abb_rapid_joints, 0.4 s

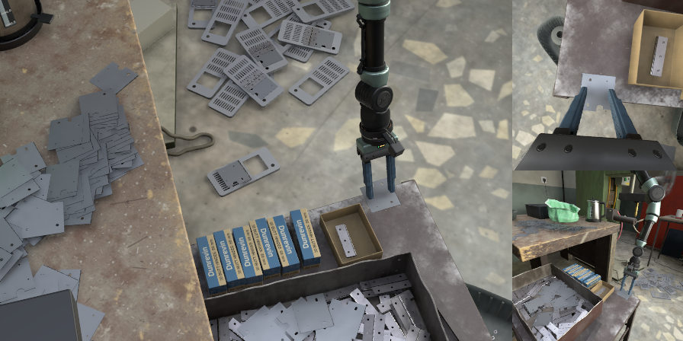R joints 29 -46 -25 57 13 -5 104, 9 253 501, 23 28 -93, 77 -64 0, 40. Torso joints 620. Camera 1046 576 2056, -49 -31 -81, -51 86 -2
MoveAbsJ [29.0,-46.2,-24.7,57.5,13.4,-4.5,103.8], vmax, fine, tool0;
g_MoveTo 40.0;
Set_torso [620.4];

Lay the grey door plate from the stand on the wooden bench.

MoveAbsJ [26.3,-45.8,-24.8,57.5,14.9,-3.7,104.9], vmax, fine, tool0;
g_MoveTo 80.0;
